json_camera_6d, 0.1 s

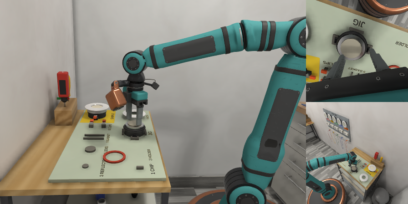R -76 67 904, -6 95 30, 59 28 -76, 63. Camera 418, 6 -95 -30
{"arm": {"position": [-0.076, 0.067, 0.904], "rotation": [0.804, -0.130, 0.580, 0.591, 0.276, -0.758], "gripper": 0.063}}

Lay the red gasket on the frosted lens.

{"arm": {"position": [-0.085, 0.079, 0.842], "rotation": [0.804, -0.129, 0.580, 0.591, 0.275, -0.758], "gripper": 0.023}}
